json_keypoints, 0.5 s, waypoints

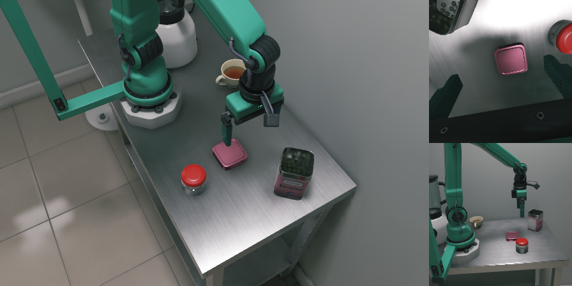R 311 126 161, 0 0 -100, 0 -100 0, 110. Camera 702 -196 815, -50 29 -82, 49 87 1
{"arm": {"points": [310.6, 125.9, 280.7, 311.1, 191.0, 160.8, 310.7, 61.0, 160.6]}}

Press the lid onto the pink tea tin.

{"arm": {"points": [262.4, 109.7, 196.3, 262.4, 174.7, 76.3, 262.4, 44.7, 76.3]}}
